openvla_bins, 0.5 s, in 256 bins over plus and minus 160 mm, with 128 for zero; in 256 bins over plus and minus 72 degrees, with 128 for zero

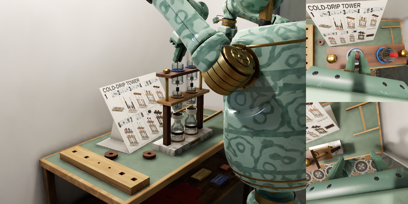R 340 -248 1522, -12 92 38, 65 -21 73, 71. L 100 -175 1271, -26 72 65, 83 -17 53, 11. Base. Camera 564, -2 -96 -27

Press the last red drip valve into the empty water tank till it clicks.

128 128 128 128 128 128 165 128 120 125 128 128 128 1 128 128 128
